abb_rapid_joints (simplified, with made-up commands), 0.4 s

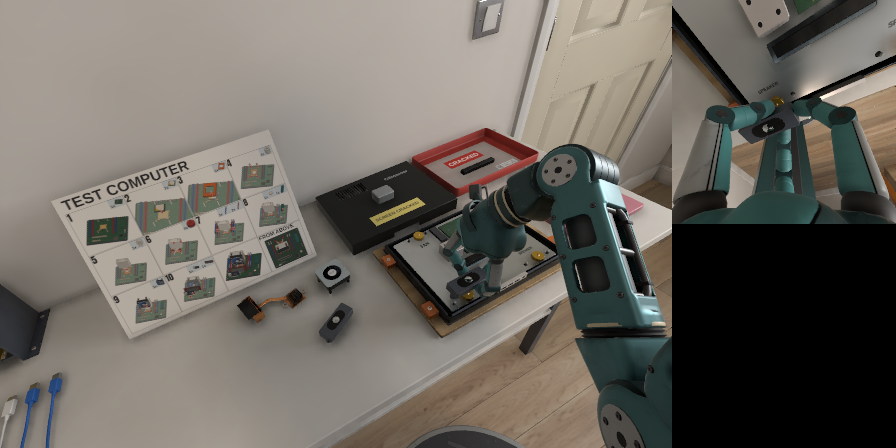R joints -19 -12 130 36 -95 130, 291 143 76, -1 2 -100, -17 -98 -2, 26, tips 0 -22 151, 17 10 151, -19 11 151. Torso joints 721. Base. Camera -113 183 559, 65 36 -67, 37 -92 -13
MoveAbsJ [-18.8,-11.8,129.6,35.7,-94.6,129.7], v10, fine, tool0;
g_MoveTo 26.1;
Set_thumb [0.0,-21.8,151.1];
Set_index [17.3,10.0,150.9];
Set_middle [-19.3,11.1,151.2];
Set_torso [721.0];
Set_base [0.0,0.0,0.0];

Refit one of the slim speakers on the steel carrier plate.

MoveAbsJ [-17.4,-12.2,127.2,35.4,-92.2,127.3], v40, fine, tool0;
g_MoveTo 11.5;
Set_thumb [0.0,2.0,138.3];
Set_index [-8.5,-5.9,133.9];
Set_middle [8.7,-8.9,131.1];
Set_base [-0.2,0.0,0.0];
